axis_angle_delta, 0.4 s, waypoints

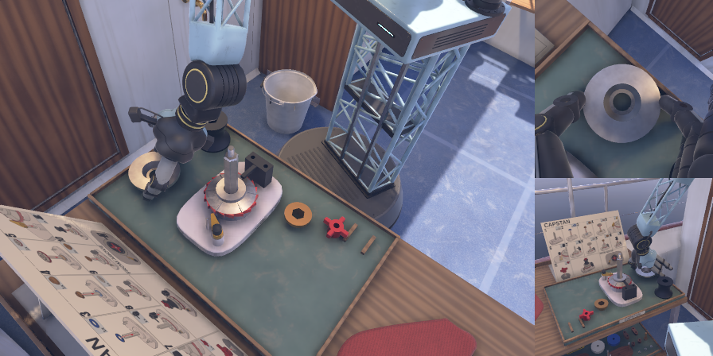R 751 155 43, 44 -25 -86, -47 -88 2, 102, tips 0 -65 176, 30 116 164, 0 60 178, -30 110 169. Camera 820 709 699, -33 -51 -79, -88 47 7

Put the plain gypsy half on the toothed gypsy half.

position: -0.6 0.8 5.3; rotation: -0.01 0.00 1.00 2.9; gripper: 8.7; thumb: 0.0 2.4 -0.1; index: 0.0 -1.3 0.9; middle: 0.0 -3.5 -0.4; ring: 0.0 -0.1 0.1
